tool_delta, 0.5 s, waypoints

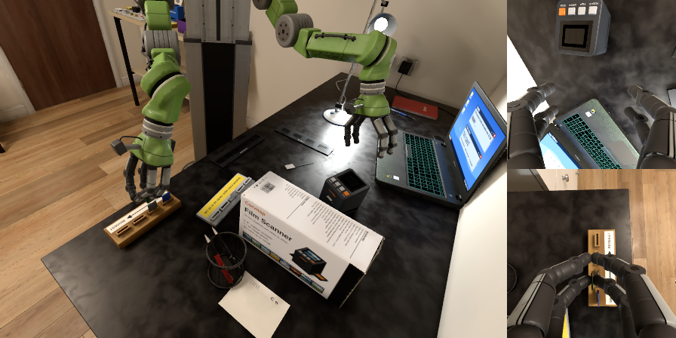R -218 451 401, -25 90 -35, -80 1 60, 0, tips 18 -6 146, 18 7 146, -18 8 146, -18 -7 147. L 365 409 597, 19 94 -28, -42 34 84, 100, tips 18 58 146, 18 -58 147, -18 -58 147, -18 58 147. Base. Camera 1303, 5 66 75, 100 -8 0

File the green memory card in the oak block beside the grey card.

R526514528500501500500t500503499i500497498m500495498r500504498 L500500500500500500501t500501500i500501500m500499500r500500500 B500500500
